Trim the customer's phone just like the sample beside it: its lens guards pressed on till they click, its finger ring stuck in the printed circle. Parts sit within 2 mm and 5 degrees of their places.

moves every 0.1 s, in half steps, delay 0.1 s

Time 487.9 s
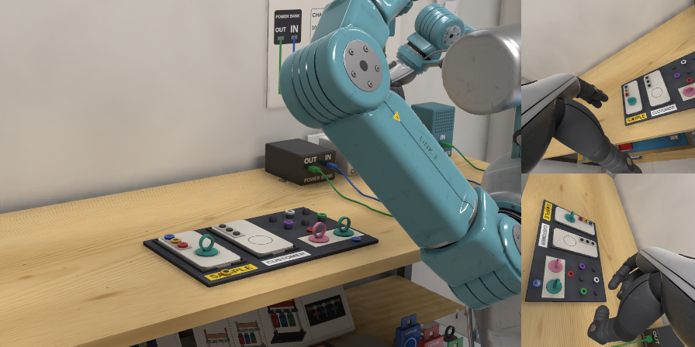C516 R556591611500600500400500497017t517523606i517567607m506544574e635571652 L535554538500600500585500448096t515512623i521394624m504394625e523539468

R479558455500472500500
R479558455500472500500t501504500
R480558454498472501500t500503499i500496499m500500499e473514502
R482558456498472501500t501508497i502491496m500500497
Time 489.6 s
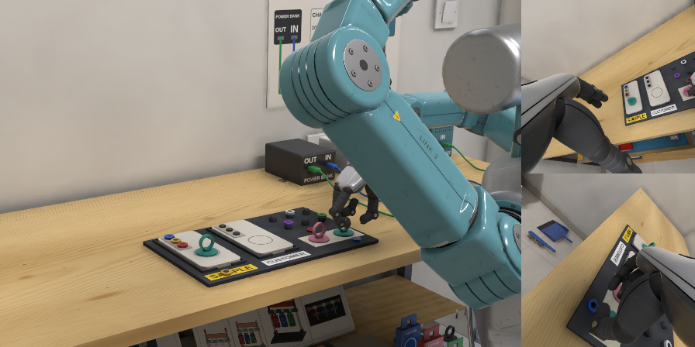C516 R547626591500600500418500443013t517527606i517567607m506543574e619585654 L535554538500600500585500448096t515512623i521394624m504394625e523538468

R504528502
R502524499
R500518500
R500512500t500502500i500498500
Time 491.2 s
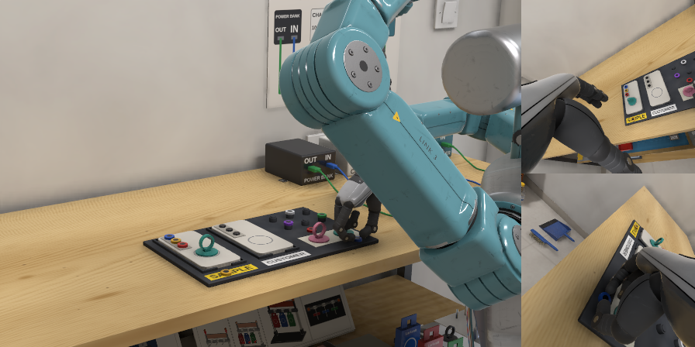C516 R548631591500600500418500442005t518532607i518559608m506543571e620587654 L535554538500600500585500448096t515512623i521394624m504394625e523539469

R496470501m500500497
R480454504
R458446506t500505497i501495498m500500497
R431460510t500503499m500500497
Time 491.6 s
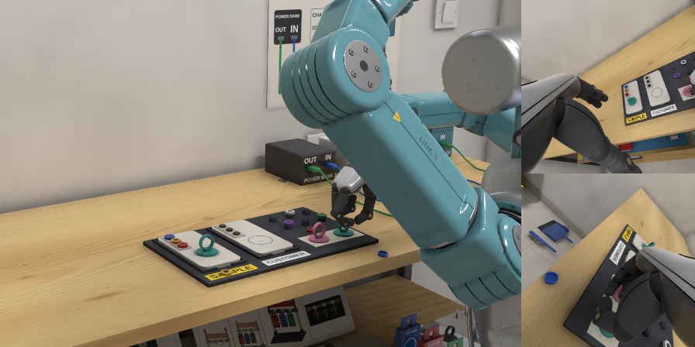C516 R545624591500600500418500442000t518536605i519554605m506543567e619584654 L535554538500600500585500448096t515512623i521394624m504394625e523539469

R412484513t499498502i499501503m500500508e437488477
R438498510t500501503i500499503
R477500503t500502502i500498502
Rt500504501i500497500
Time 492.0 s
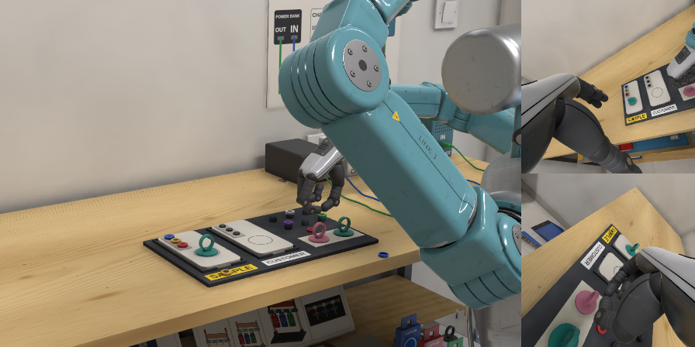C516 R531620593500600500418500442000t518537606i519554608m506543573e608581650 L535554538500600500585500448096t515512623i521394624m504394625e523538468

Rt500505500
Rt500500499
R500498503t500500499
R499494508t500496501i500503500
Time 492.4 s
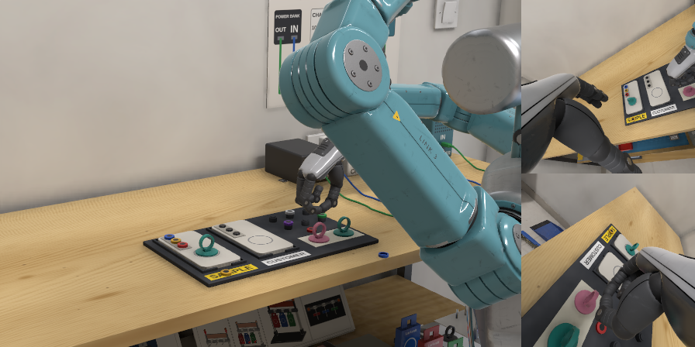C516 R531620594500600500418500442000t518539606i519552608m506543574e608582650 L535554538500600500585500448096t515512623i521394624m504394625e523538468

R499492521t500492501i499510500
R499494540t500489501i499514500
R498496551t500491501i499511500
R497498544
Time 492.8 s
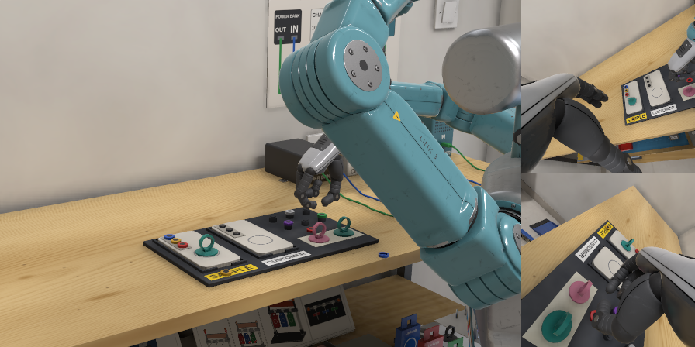C516 R531619599500600500418500442008t518531607i518563608m506543574e610582651 L535554538500600500585500448096t515512623i521394624m504394625e523538468

R499500527t499498499
R499500511t500499499
R500500503
hold
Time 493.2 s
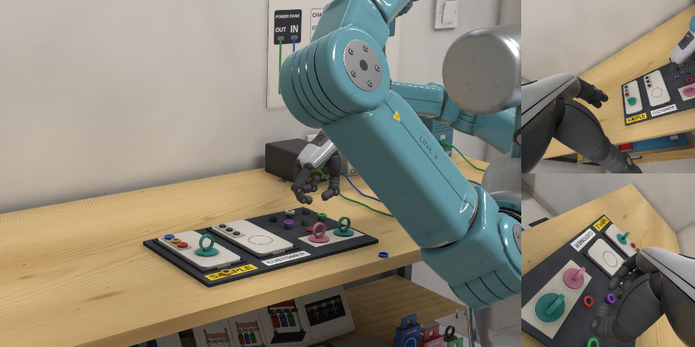C516 R531619605500600500418500442013t518527607i518567608m506543574e612583652 L535554538500600500585500448096t515512623i521394624m504394625e523538468

hold
R493500495
R488504492
R487520490
R491534492
R495532494
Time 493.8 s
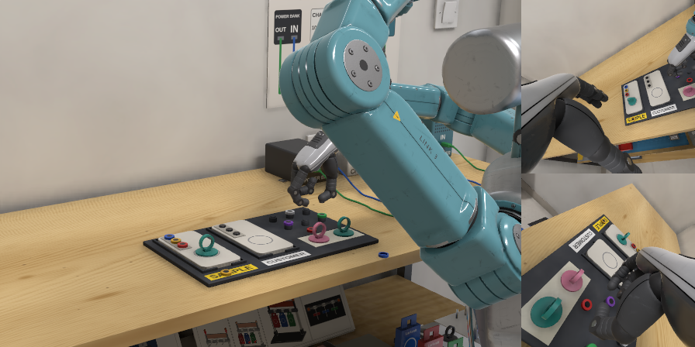C516 R529620603500600500418500442013t518527607i518567608m506543574e610584651 L535554538500600500585500448096t515512623i521394624m504394625e523538468

R497522497500502500500
R500512500
hold
hold
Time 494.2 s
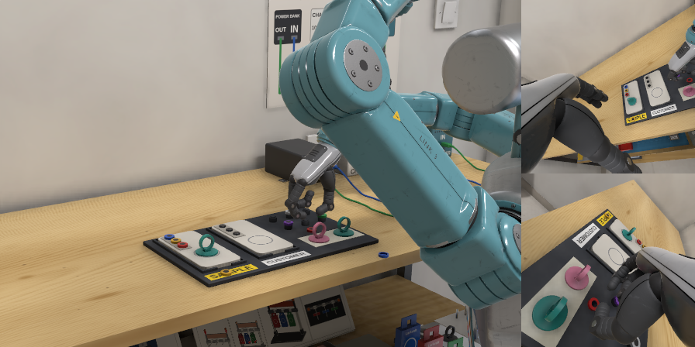C516 R528625602500600500418500443013t518527607i518567608m506543574e609586651 L535554538500600500585500448096t515512623i521394624m504394625e523538468

hold
R502512499
R502524499e504502502
R502528499
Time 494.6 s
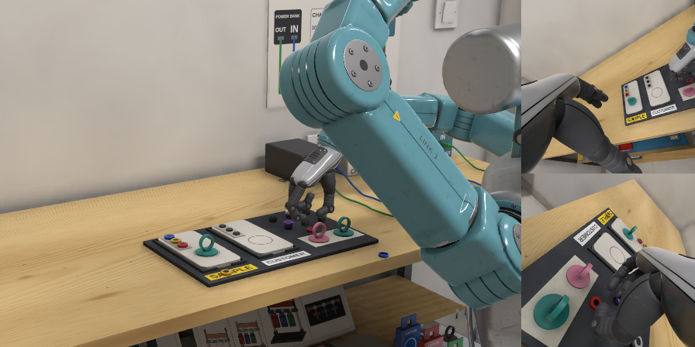C516 R528627602500600500418500443013t518527607i518567608m506543574e610587651 L535554538500600500585500448096t515512623i521394624m504394625e523538468

R500522500
R500518500
R501512502t500503500i500497500
R500506500t500505500i500494500
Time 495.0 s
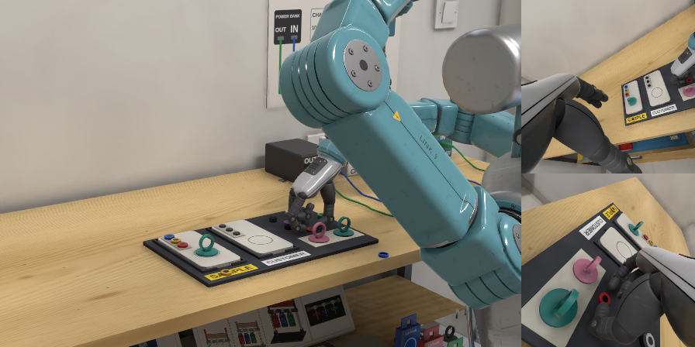C516 R528632602500600500418500443013t518527607i518567608m506543574e610588651 L535554538500600500585500448096t515512623i521394624m504394625e523538468

R500504500
Ri500494500
Ri501495500
Rt500498499i500499499
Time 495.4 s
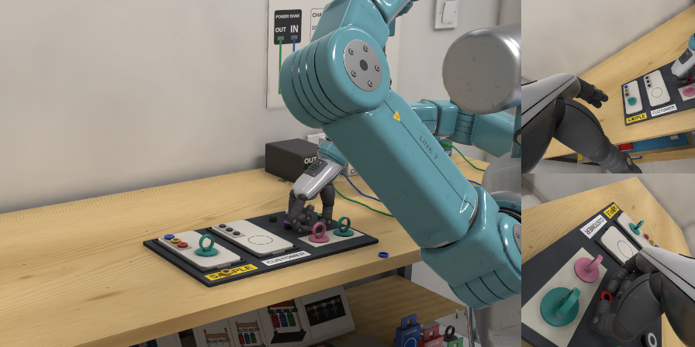C516 R528632602500600500418500443005t518532607i518561608m506543574e610588652 L535554538500600500585500448096t515512623i521394624m504394625e523538468

Rt500501498i500498498m500500498
Ri500498498m500500497
Rt501504499i501497499m500500497
Rm500500497
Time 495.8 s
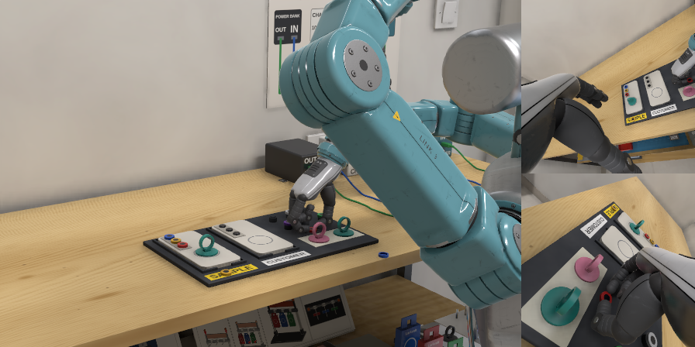C516 R528632602500600500418500443005t518531606i518560607m506543572e610588652 L535554538500600500585500448096t515512623i521394624m504394625e523538468

R500496500m500500497
R500492500t500502499i500496499m500500497
R500484500t500503499i500495499m500500497
R496474498
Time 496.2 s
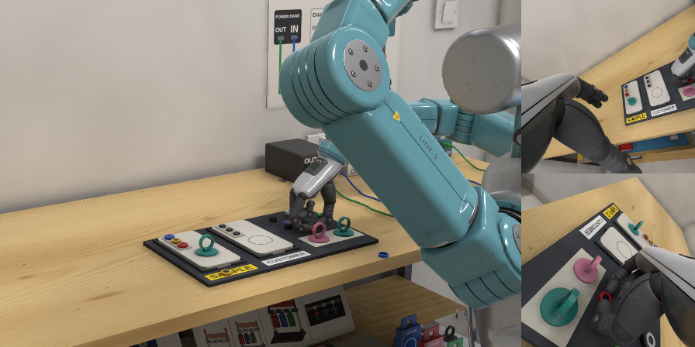C516 R528631602500600500418500443005t518532606i518560608m507544569e610588652 L535554538500600500585500448096t515512623i521394624m504394625e523538468

R478466492t500505498i501494497m500501498
R456462484t500506497i501493496m500501498
R434474477
R422490474m500500497
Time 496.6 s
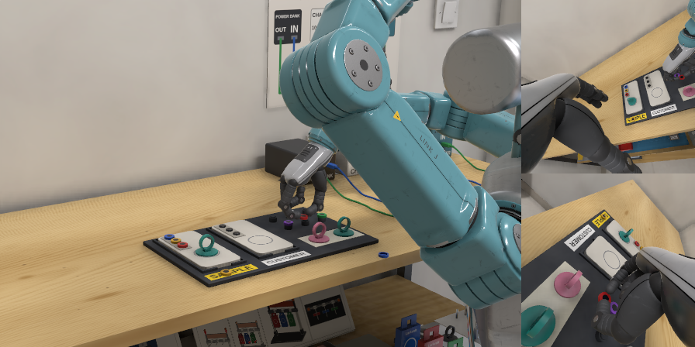C516 R522624600500600500418500443005t518532607i518559608m507544566e605585649 L535554538500600500585500448096t515512623i521394624m504394625e523538468

R417500472
R416502471e430494449
R419502471
R426500476
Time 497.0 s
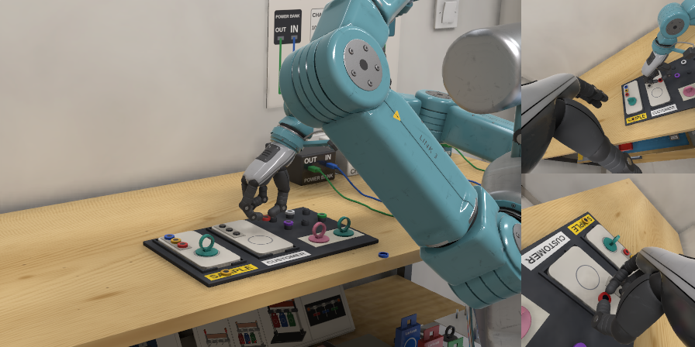C516 R505623594501600500418500443005t518532607i518559608m507544563e590584640 L535554538500600500585500448096t515512623i521394624m504394625e523538468

R445502483
R465502490
R485500494
hold
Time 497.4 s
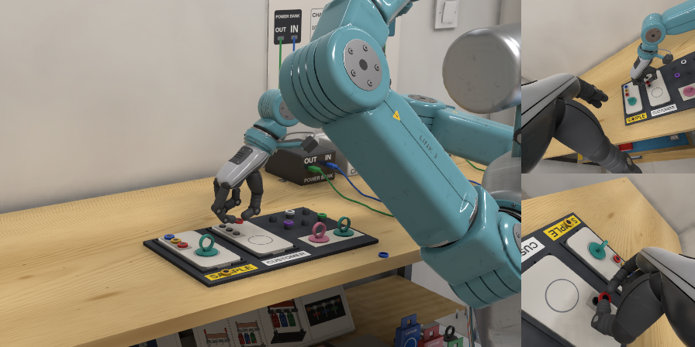C516 R494624591501600500418500443005t518532607i518559608m507544563e580585631 L535554538500600500585500448096t515512623i521394624m504394625e523538468

hold
R498500501
hold
hold
R502508499
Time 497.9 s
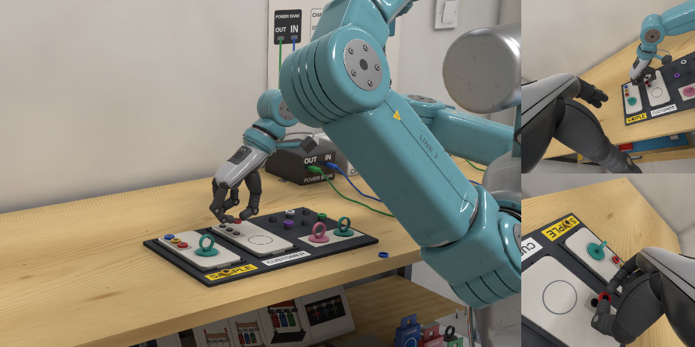C516 R494624591500600500418500443005t518532607i518559608m507544563e579585630 L535554538500600500585500448096t515512623i521394624m504394625e523538468

R500518497
R500522500
R500520500
R500516500
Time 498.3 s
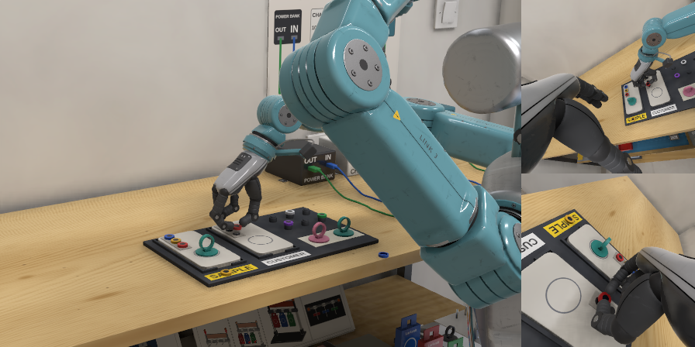C516 R494627591500600500418500443005t518532607i518559608m507544563e579586630 L535554538500600500585500448096t515512623i521394624m504394625e523538468

R500512500
R502512499
R503514500
R503518500
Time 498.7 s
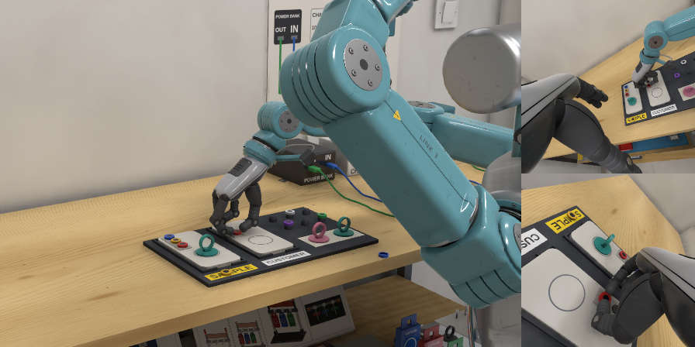C516 R494629590500600500418500443005t518532607i518560608m507544563e579588631 L535554538500600500585500448096t515512623i521394624m504394625e523538468

R503522500
hold
hold
hold
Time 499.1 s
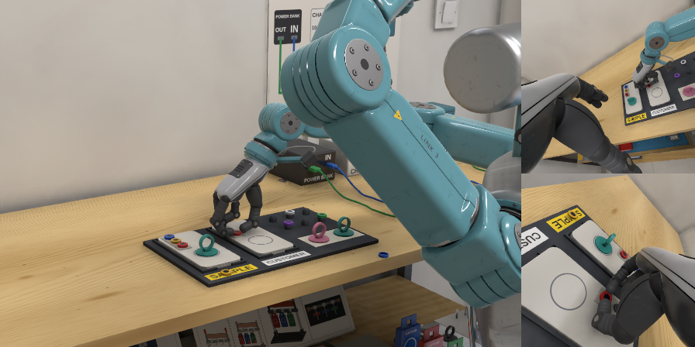C516 R494630591499600500418499443005t518533606i518561608m507544563e580588631 L535554538500600500585500448096t515512623i521394624m504394625e523538468

R502514499t500503499i501495498
R502510499t500500501i500499500
R500504500t500499500i500501500
R500500500t500498501i500502500
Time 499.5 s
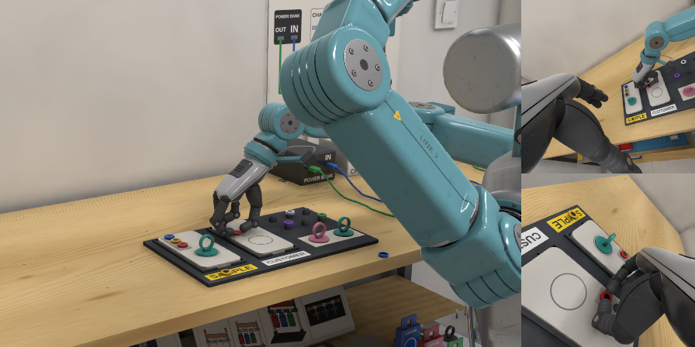C516 R494630591500600500418500443005t518533606i518561608m507544563e580588631 L535554538500600500585500448096t515512623i521394624m504394625e523538468

R499498498t500497500i500503500
R499492498t500496501i500503500
R500480500500498500500t500497500i499504500m500499503
R507472499500496500500m500500506e504480502
